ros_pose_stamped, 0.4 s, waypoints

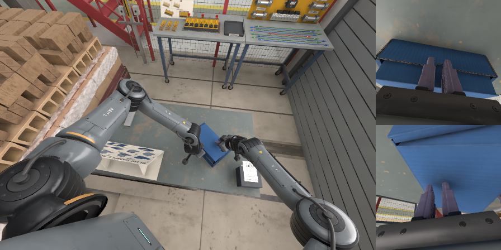R 559 93 111, 13 48 -87, -98 16 -5, 18. L 435 151 96, 27 -4 -96, 16 99 0, 18. Base. Head 41 62. Camera 209 42 892, 35 31 -88, 66 -75 0
right_pose: {position: {x: 0.5590, y: 0.0927, z: 0.1108}, orientation: {x: -0.630, y: 0.733, z: 0.144, w: 0.211}}
right_gripper: {position: 0.0175}
left_pose: {position: {x: 0.4351, y: 0.1511, z: 0.0962}, orientation: {x: 0.082, y: 0.987, z: -0.011, w: 0.139}}
left_gripper: {position: 0.0177}
base: {forward: 0.0000, left: 0.0000, turn_left: 0.000}
head: {pan: 0.720, tilt: 1.081}

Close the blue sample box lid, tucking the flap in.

right_pose: {position: {x: 0.5548, y: 0.0924, z: 0.0929}, orientation: {x: -0.631, y: 0.734, z: 0.144, w: 0.207}}
right_gripper: {position: 0.0178}
left_pose: {position: {x: 0.4133, y: 0.1900, z: 0.1496}, orientation: {x: 0.082, y: 0.988, z: -0.011, w: 0.131}}
